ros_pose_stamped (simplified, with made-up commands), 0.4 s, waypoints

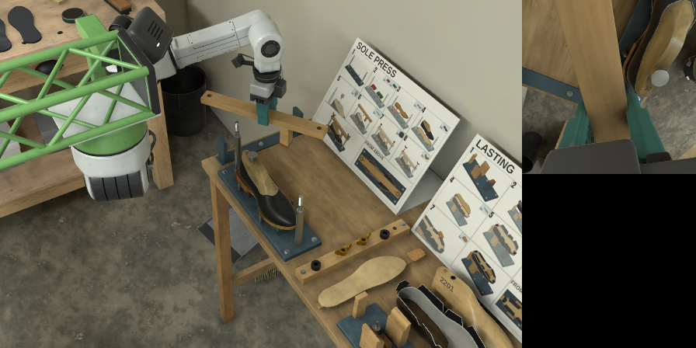R 788 214 218, 1 0 -100, -82 -57 -1, 36. Base. Camera 112 -933 1302, 36 62 -70, 87 -50 0
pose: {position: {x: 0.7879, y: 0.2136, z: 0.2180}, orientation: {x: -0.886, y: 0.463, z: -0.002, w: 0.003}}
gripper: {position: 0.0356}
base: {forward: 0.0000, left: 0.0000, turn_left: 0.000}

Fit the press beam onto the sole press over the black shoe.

pose: {position: {x: 0.7365, y: 0.1157, z: 0.2147}, orientation: {x: -0.754, y: 0.657, z: -0.002, w: 0.001}}
gripper: {position: 0.0237}
